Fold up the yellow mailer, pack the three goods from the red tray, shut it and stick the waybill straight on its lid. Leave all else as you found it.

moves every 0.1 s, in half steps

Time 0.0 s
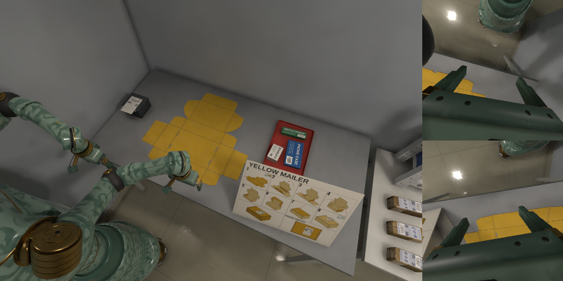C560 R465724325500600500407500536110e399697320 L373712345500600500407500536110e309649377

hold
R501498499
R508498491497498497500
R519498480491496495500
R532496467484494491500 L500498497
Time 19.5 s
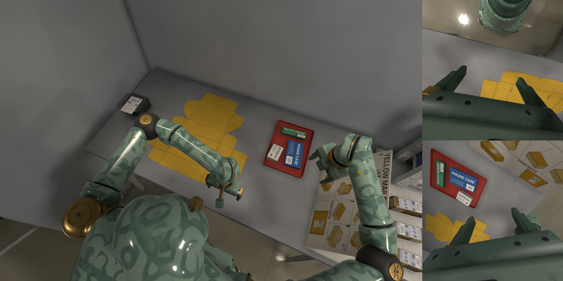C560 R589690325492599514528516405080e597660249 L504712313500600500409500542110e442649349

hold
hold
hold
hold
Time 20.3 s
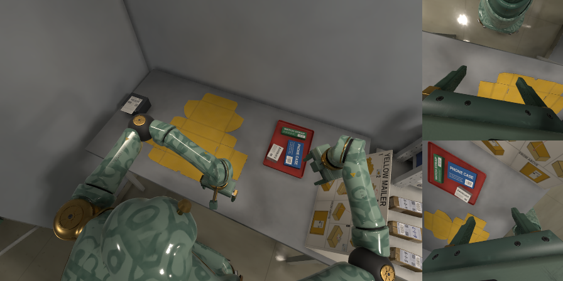C560 R584690324492599515528517405080e591661248 L499713312500600500409500542110e437649348

B475538499
B472541499
B471543500
B471543500
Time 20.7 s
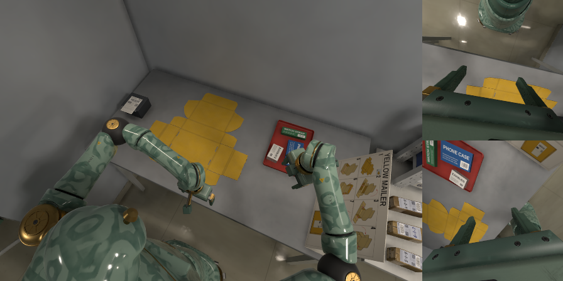C560 R563690321492599515528517405080e571661245 L478712309500600500409500542110e417649345

B472542499
R500500500 B475537499
B480530500
B486522500
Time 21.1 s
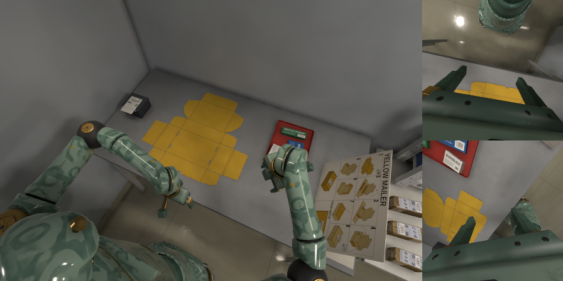C560 R543690318492599515528517405080e552661242 L458712306500600500409500543110e398649342

B492513500
hold
hold
hold
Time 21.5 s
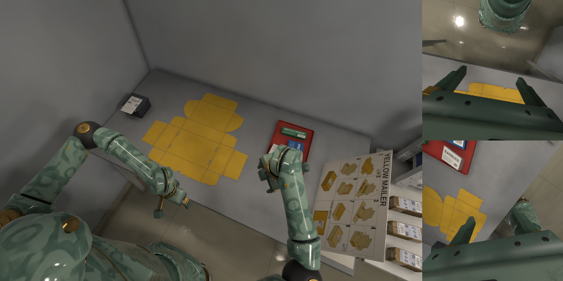C560 R541690318492599515528517405080e549661242 L456712306500600500409500543110e394649342

hold
hold
hold
hold
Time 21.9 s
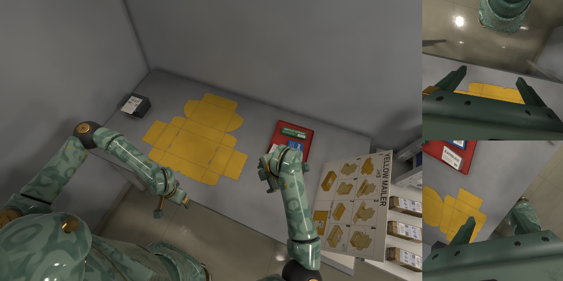C560 R541690318492599515528517405080e549661242 L456712306500600500409500543110e394649342

hold
L500500500
L505500504503498497500
L511500509502498494500
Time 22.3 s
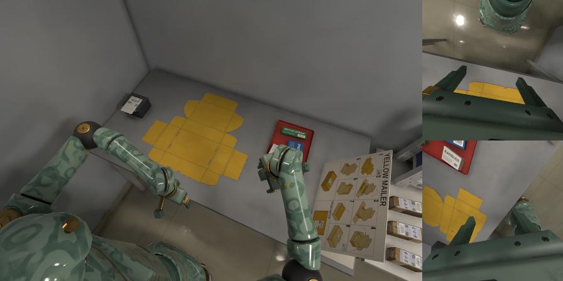C560 R541690318492599515528517405080e549661242 L457713306502600501409501542110e394649342

L517502514505498491500
L522502521506496487500e496500502
L528502526508494484500e496498502
L534500534510494482500e493502502
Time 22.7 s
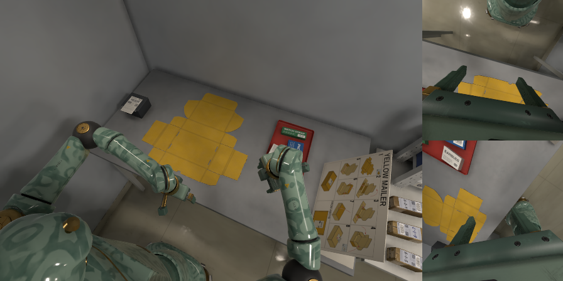C560 R541690318492599515528517405080e549661242 L462713311511599506408508539110e394649342

L541498539511494478500e493504502
L544496544513494475500e493506502
L547494549516494471500e489506504
L552488556518496468500e489506504
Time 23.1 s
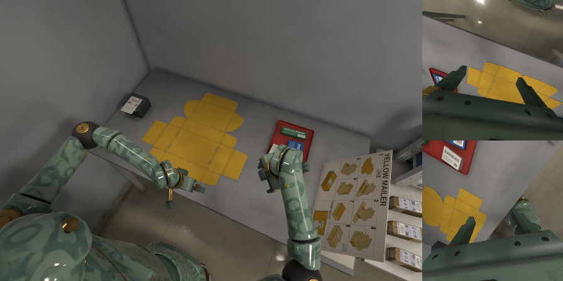C560 R541690318492599515528517405080e549660241 L472712321529594516409521537110e392650343

L557484560520498467500e489508504
L557478563522498464500e489508504
L555470566523500462500e482508506
L553462567526504462500e482508506
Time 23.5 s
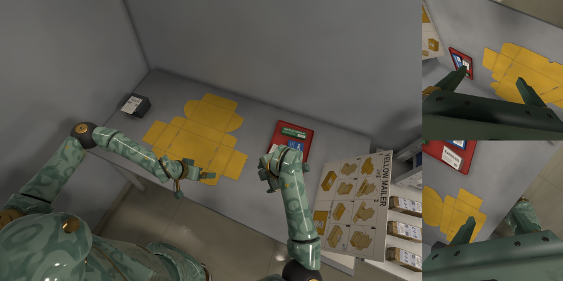C560 R541690318492599515528517405080e549661242 L482708333548583529415535540110e390652343

L553456567530506460500e483510504
L552452563533510460500e483510504
L548446561535514461500e483510504
L542442553536516465500e483512504
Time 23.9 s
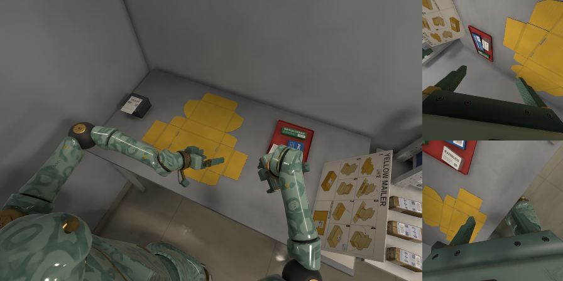C560 R541690318492599515528517405080e549661242 L493699346570559540430546555110e387653344

L536440545541520466500e483512504
L530440535544524469500e481512505
L522444526546526473500e482514503
L517452514548528480500e479514503
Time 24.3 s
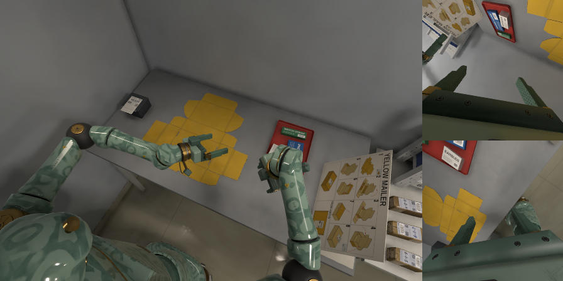C560 R541690318492599515528517405080e549661242 L500687354587529541450538578110e383655345

L511464506551532485500e479512503
L507476498552534491500e480514502
L502488491552534496500e480514502
L496502486553534502500e480514502
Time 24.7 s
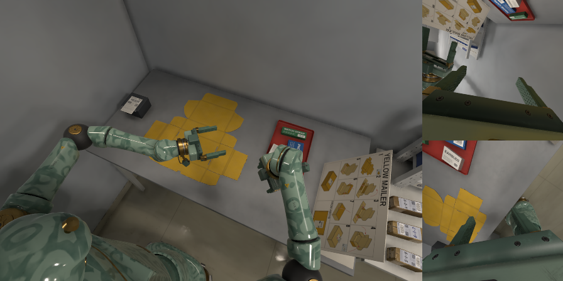C560 R541690318492599515528517405080e549660241 L501682355596510526474508596110e379657346

L493518484554536510500e480512502
L487530487552538519500e483504502
L481540495547538528500e485500503
L475548508542536537500e487496503
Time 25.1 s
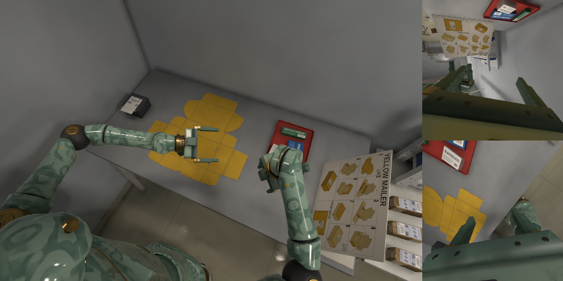C560 R541690318492599515528517405080e549660242 L498689352598521501506467594110e376659346

L469546521534530541500
L463542532526522544500e496486502
L456534534518518544500e499486502
L448530540513514544500e499484502
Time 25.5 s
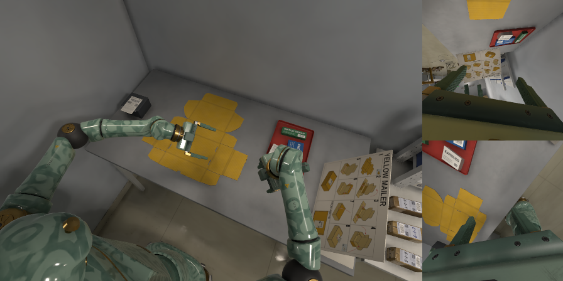C560 R541690318492599515528517405080e549661242 L491697358588548493530457585110e374657347

L443524544508508543500e499484502
L439520543506504544500e502486501
L434512542504502542500e500486500
L433508541501498540500e500486500
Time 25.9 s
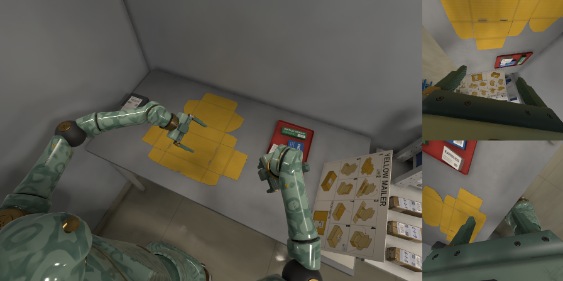C560 R541690318492599515528517405080e549660242 L476702369566575492547467582110e374654347

L433504538499496538500e500486500
L432502535498494534500e499488502
L435498529496492533500e500488500
L438492524496492530500e500488500
